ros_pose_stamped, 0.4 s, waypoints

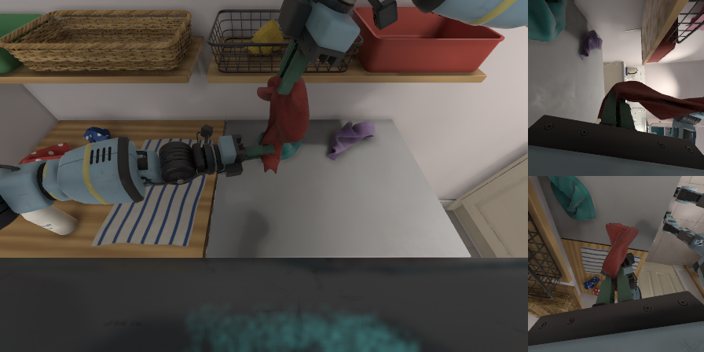R 455 -33 393, 8 36 -93, -93 -31 -20, 6. L 474 -11 209, 34 -93 -17, -26 -26 93, 4. Base. Head 0 54. Camera 129 0 578, 59 0 -81, 0 -100 0
right_pose: {position: {x: 0.4554, y: -0.0331, z: 0.3928}, orientation: {x: -0.805, y: 0.563, z: 0.069, w: 0.173}}
right_gripper: {position: 0.0064}
left_pose: {position: {x: 0.4744, y: -0.0106, z: 0.2087}, orientation: {x: 0.765, y: 0.002, z: 0.218, w: 0.606}}
left_gripper: {position: 0.0037}
base: {forward: 0.0000, left: 0.0000, turn_left: 0.000}
head: {pan: 0.000, tilt: 0.942}

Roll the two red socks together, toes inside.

right_pose: {position: {x: 0.4595, y: -0.0283, z: 0.3824}, orientation: {x: -0.806, y: 0.562, z: 0.068, w: 0.174}}
right_gripper: {position: 0.0065}
left_pose: {position: {x: 0.4733, y: -0.0103, z: 0.2085}, orientation: {x: 0.706, y: 0.292, z: -0.029, w: 0.645}}
left_gripper: {position: 0.0000}
base: {forward: 0.0000, left: 0.0003, turn_left: 0.000}
